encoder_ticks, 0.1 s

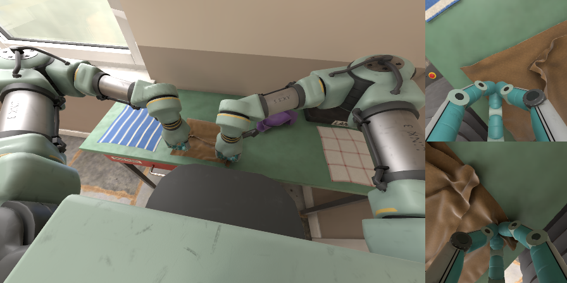R joints 95 11 -105 122 -126 92 84, 359 3 756, 8 0 -100, -100 -1 -8, 0, tips 0 -5 148, 9 6 147, -5 4 147. L joints 96 45 -105 136 -129 95 64, 363 180 771, 7 0 -100, 100 1 7, 0, tips 0 7 147, 7 -4 148, -6 -4 148. Torso joints 218. Base. Head 10 56. Camera 95 13 1241, 55 10 -83, 17 -99 0
3125,2176,851,3435,620,3095,2999,0,0,-5,148,9,6,147,-5,4,147,3136,2556,850,3598,586,3130,2781,0,0,7,147,7,-4,148,-6,-4,148,218,0,0,2048,2161,2684

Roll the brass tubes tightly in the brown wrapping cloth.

3124,2176,850,3435,619,3094,2999,47,0,28,122,-28,-16,112,31,-18,110,3136,2557,850,3596,586,3129,2778,5,0,17,146,13,-8,147,-13,-8,147,218,0,0,2048,2160,2684
